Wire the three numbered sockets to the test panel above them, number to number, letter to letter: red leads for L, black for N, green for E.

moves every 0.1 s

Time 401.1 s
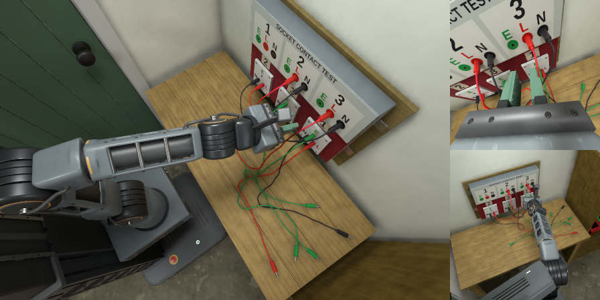C569 R529619310587537533530514406018e406586272

R496525444507524497500
R499529444506527498500
R502527452505525499500
R503526458503524501500
R504525460503525503500
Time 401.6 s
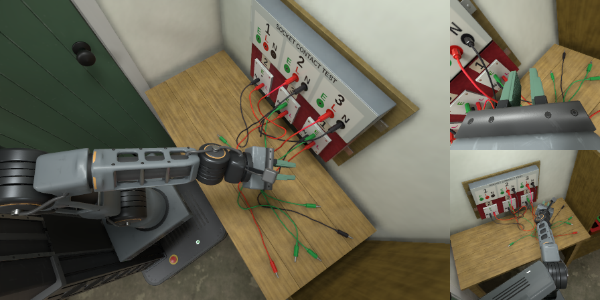C569 R529633284594534494486523404018e404586272

R504527458503528504500
R504528458503530506500
R504527461502530507500
R505526463502530507500
R506525465502529507500
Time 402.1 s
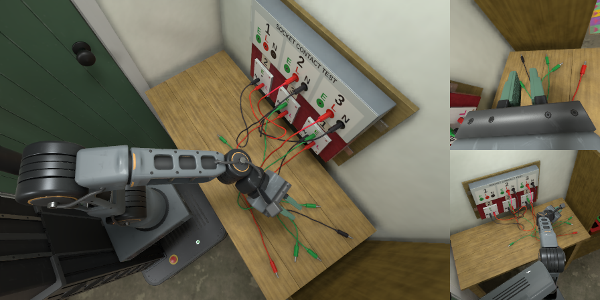C569 R532647262573545449435523427018e419586275

R506525467502529507500
R506525469501530507500
R507525472501530508500
R507525475501529508500
R508525479500529507500
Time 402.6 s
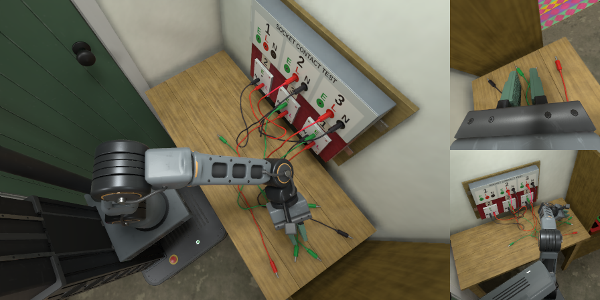C569 R536661246528554421404512474018e444593277

R509526484499529507500
R510527491498527507500
R509527497496525507500
R507527500496518506500
R504527500497510503500
